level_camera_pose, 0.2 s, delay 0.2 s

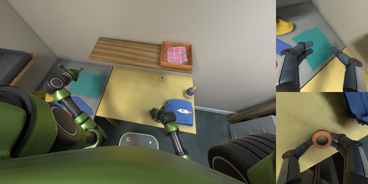R 137 851 210, 5 100 5, 73 0 -68, 42, tips 0 -30 145, 12 31 146, -12 28 146. L -439 600 454, -32 71 63, 77 -20 61, 47, tips 0 33 145, 12 -31 146, -12 -32 147. Base. Camera 869, 0 89 46, 100 0 0
R534713302505600505573500432042t500500500i500500500m500500500 L390650364468571563577480561047t500500500i500500500m500500500 B500500500

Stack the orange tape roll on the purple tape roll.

R534711303505600505573500432028t500512497i500488498m500489497
